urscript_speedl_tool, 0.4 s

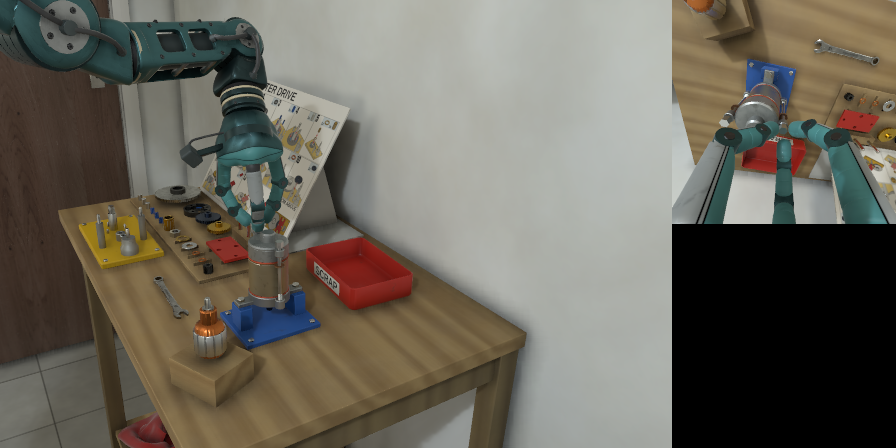R -110 334 812, 6 100 6, -24 -4 97, 15, tips 0 -16 153, 14 8 152, -14 8 152. Base. Camera 494, 1 39 92, 100 -2 0

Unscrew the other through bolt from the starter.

speedl(in_tool([0.000, -0.003, 0.000, 0.01, 0.00, 0.41]), a=5)
rq_move(229)
set_thumb([0.000, 0.000, 0.000])
set_index([0.000, 0.000, 0.000])
set_middle([0.000, 0.000, 0.000])
set_base([0.000, 0.000, 0.000])
